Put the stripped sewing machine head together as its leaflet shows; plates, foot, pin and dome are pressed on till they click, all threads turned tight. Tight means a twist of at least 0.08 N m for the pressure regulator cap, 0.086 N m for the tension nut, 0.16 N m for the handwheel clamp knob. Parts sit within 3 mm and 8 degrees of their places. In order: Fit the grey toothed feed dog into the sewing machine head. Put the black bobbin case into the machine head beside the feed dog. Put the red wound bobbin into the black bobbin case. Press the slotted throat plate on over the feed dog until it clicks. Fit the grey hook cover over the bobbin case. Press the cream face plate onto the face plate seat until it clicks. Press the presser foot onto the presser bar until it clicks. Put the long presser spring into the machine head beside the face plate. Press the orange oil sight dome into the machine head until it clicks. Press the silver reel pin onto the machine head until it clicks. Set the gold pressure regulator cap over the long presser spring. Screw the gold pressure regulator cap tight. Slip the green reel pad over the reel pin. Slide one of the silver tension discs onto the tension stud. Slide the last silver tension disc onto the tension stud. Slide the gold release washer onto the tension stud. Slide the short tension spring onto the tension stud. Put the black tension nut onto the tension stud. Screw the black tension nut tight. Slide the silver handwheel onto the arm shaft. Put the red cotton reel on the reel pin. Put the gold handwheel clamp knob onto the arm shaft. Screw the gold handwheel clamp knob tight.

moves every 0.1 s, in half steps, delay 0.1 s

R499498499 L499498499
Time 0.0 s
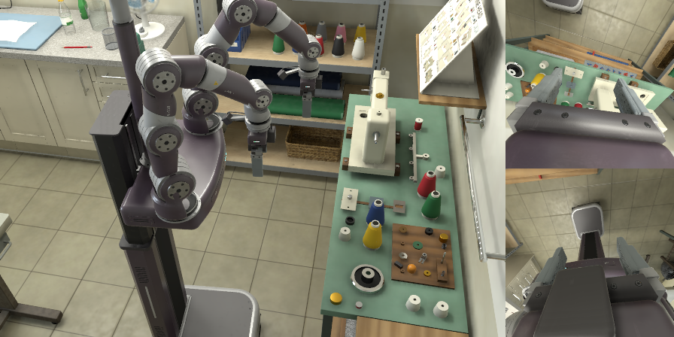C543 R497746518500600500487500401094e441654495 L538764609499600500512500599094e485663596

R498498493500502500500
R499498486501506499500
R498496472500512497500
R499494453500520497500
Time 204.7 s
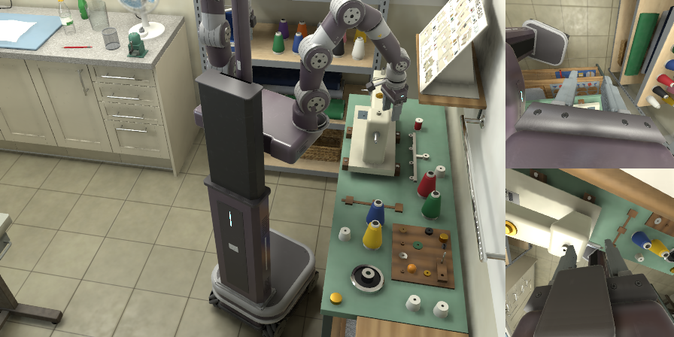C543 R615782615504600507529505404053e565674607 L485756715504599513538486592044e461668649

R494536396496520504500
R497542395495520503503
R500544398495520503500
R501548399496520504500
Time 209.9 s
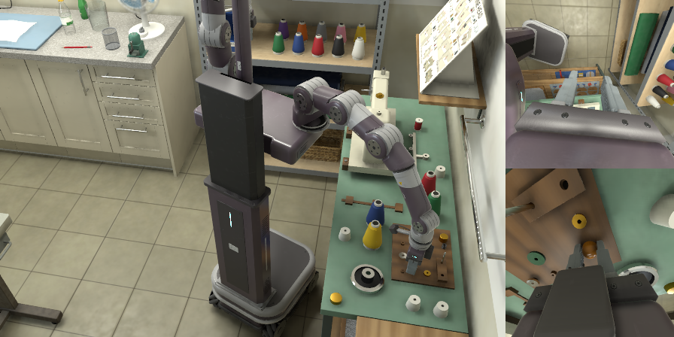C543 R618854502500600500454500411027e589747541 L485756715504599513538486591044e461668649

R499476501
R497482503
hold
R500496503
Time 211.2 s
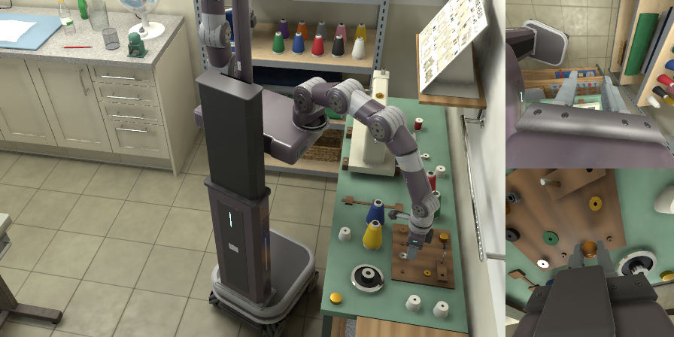C543 R618844512498600500461499408027e591732546 L485756715504599513538486591044e461668649

R491436591503478503500
R490438590502478504500
R488438591502478504500
R488440591503478503500
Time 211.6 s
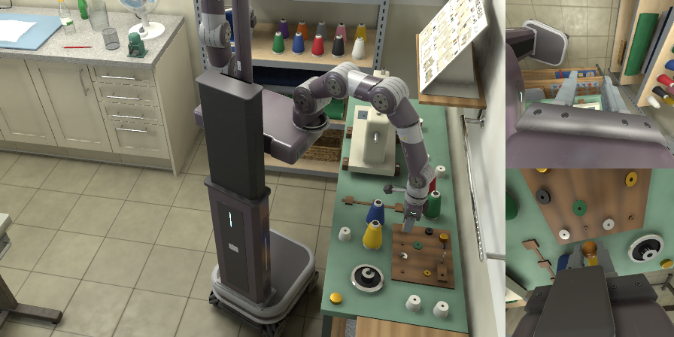C543 R616831531497600499477498403027e591714557 L485756715504599513538486591044e461668649

R490440593503478503500
R490438593503478503500
R490438593503476503500e488436562 Le500502500
R490440593503476503500
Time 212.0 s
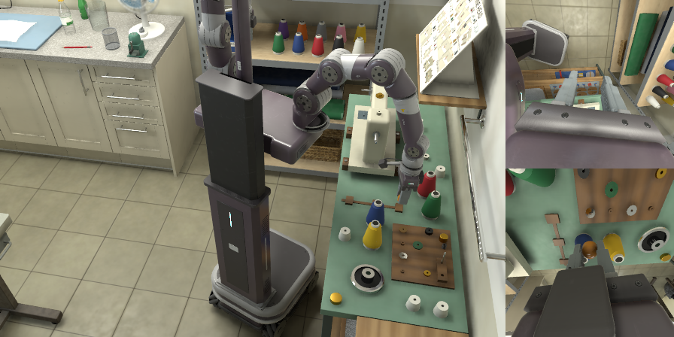C543 R614818550496600499493499400027e589699570 L485756715504599513538486591044e461668649

R490442593501476501500
R490444593501476501500
R491444594503474503500
R493444595504474501500
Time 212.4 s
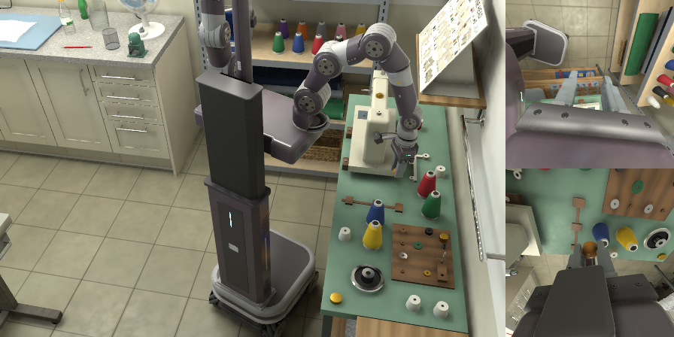C543 R612804572495600498514499401027e582684588 L485756715504599513538486591044e461668649

R494446597503472500500
R494448597503472500500
R496450598504472501500
R500452599504472501500
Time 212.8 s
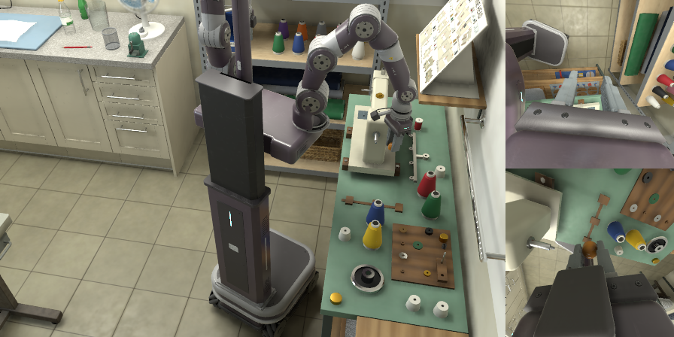C543 R612794590495600497531499405027e576679598 L485756715504599513538486591044e461668649

R502456600504470501500
R503460602504470501500
R505464603503470500500
R508466603504468498500
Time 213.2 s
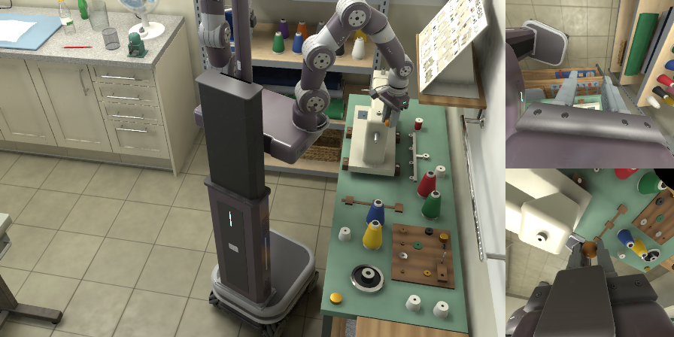C543 R612784615496600498554500416027e568674609 L485756715504599513538486591044e461668649

R509472607504468498500
R511476608504468498500
R512480610504466498500
R512484607504468498500
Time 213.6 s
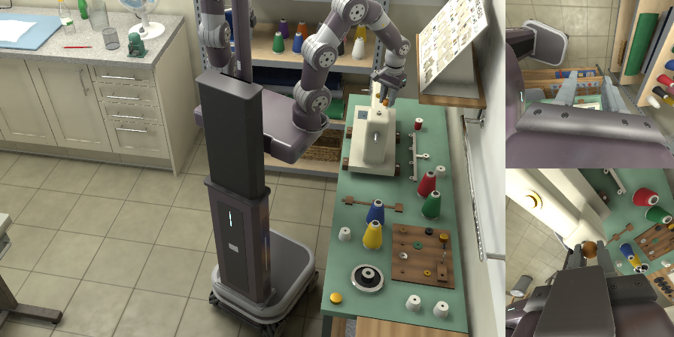C543 R615778638498600498573500431027e569675618 L485756715504599513538486591044e461668649

R510488600504470498500
R510490592503472497500
R507492570503480497500
R504494549504486498500
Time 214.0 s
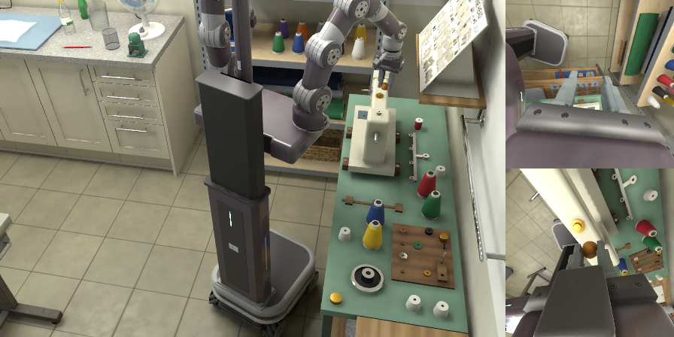C543 R617776656499600498585500447027e571678625 L485756715504599513538486591044e461668649

R502496531503490500500
R500498516
R499498507501498499500
hold
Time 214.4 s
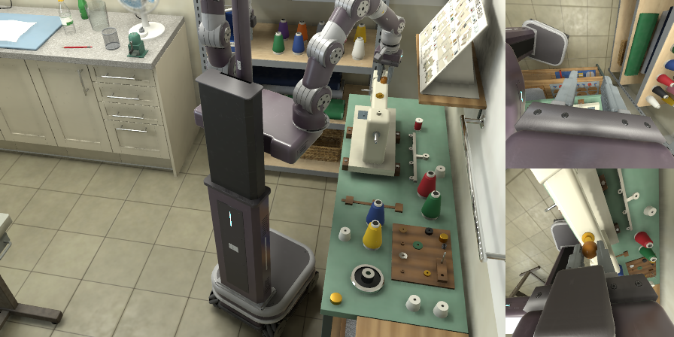C543 R617775664500600500588500453027e572679629 L485756715504599513538486591044e461668649

hold
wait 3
R498498496
hold
hold
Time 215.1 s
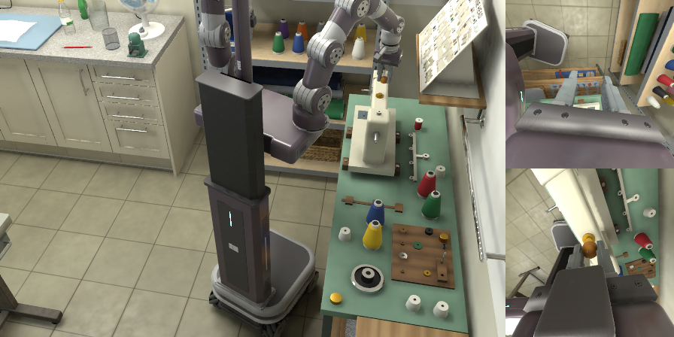C543 R618775664500600500589500454027e572679628 L485756715504599513538486592044e461668649

hold
R496508496
R494518495
R491530492
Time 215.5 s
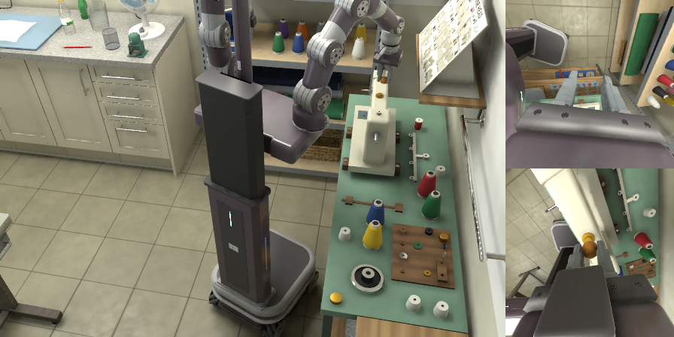C543 R617777664500600500589500454027e572680629 L485756715504599513538486592044e461668649

R490538491
R491536492
R491528495
R494516498
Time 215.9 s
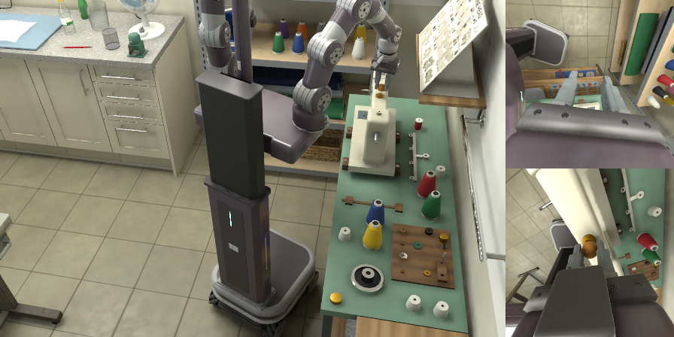C543 R615784662500600500589500454027e574681630 L485756715504599513538486592044e461668649

R497510497
R499504499
hold
hold
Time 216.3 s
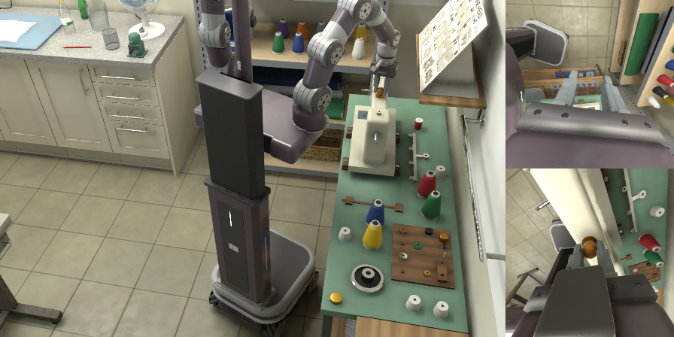C543 R615787662500600500589500454027e575682630 L485756715504599513538486592044e461668649

R499502499
R499506499
R499506499
R499504499
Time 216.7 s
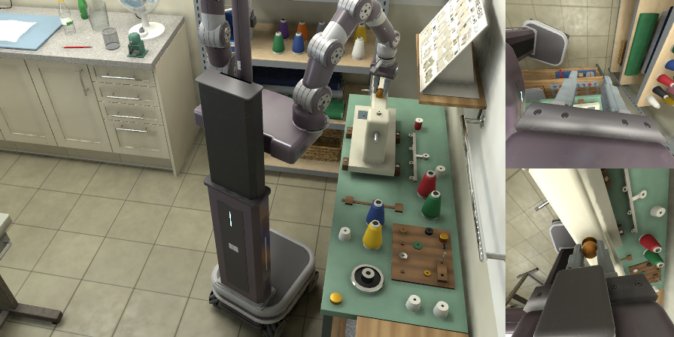C543 R615788662500600500589500454027e575683631 L485756715504599513538486592044e461668649

R499502499
hold
hold
R499504499
R499508499
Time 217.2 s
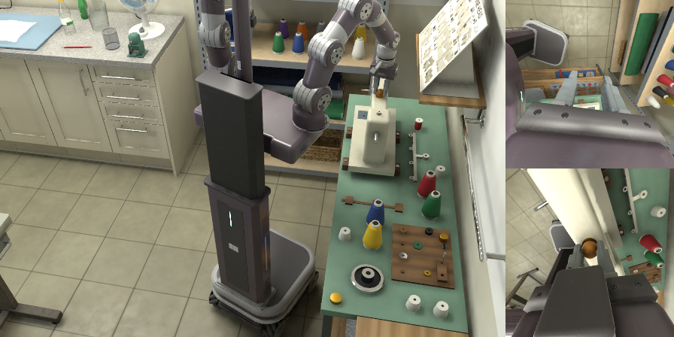C543 R615788662500600500589500454027e575683631 L485756715504599513538486592044e461668649

R499510499
R500514497
R500520497
R500524497499500501500
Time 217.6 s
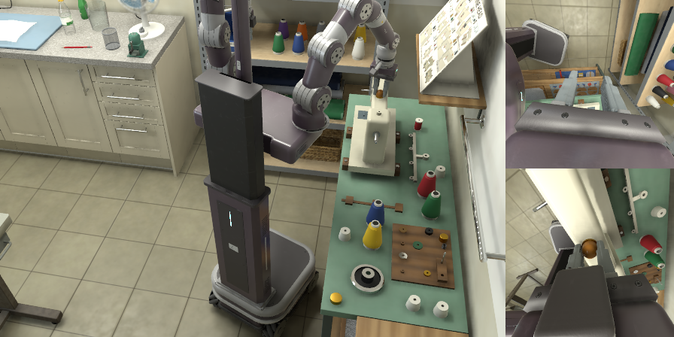C543 R615789662501600500589499454027e576683631 L484756715504599513538486591044e461668649

R500528497
R500530497
R500530497
R500532497
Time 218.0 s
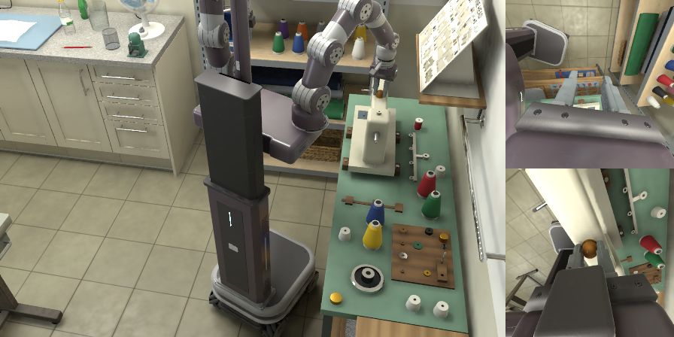C543 R615790662501600500589499454027e576684632 L484756715504599513538486591044e461668649

hold
hold
R500526497
R498518496
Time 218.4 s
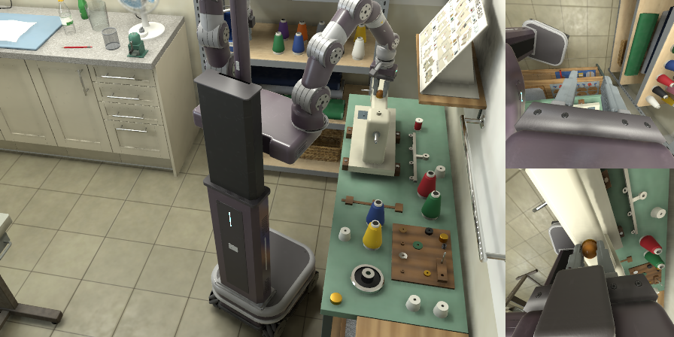C543 R615790662501600500589499454027e576684632 L484756715504599513538486591044e461668649

R498510496
R497504497
R497498497
R499496499
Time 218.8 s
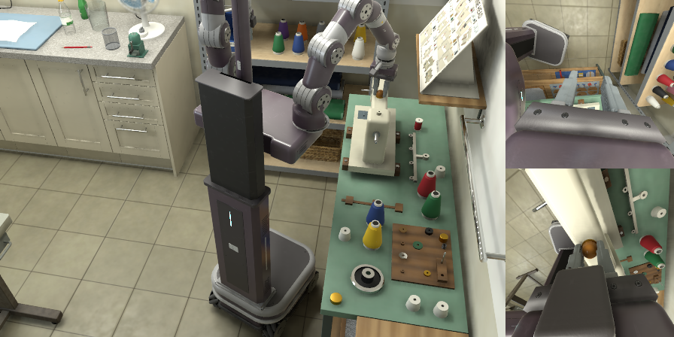C543 R615790662501600500589499454027e576683631 L485756715504599513538487592044e461668649

R499494499
hold
hold
R499494499500500500510
R499494499500500500507
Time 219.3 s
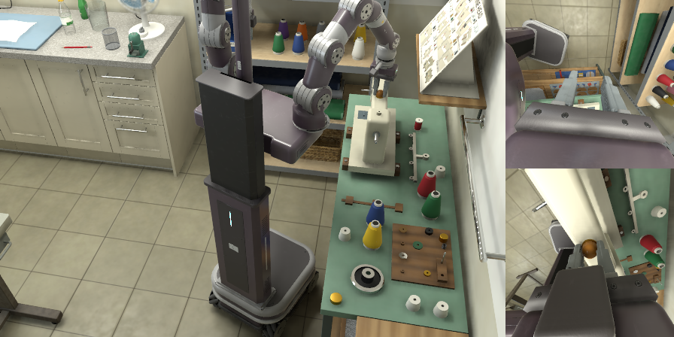C543 R615790662501600500589499454027e576683631 L485756715504599513538486592044e461668649

R497496497
hold
R499492499
R499480499
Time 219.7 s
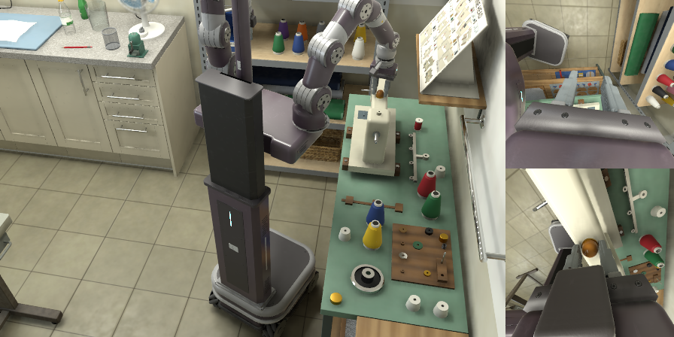C543 R615789662501600500589499454034e575683631 L485756715504599513538486592044e461668649

R499462499500500500510
R497444495500502500500
R496448486500512500500
R497474473501524501500
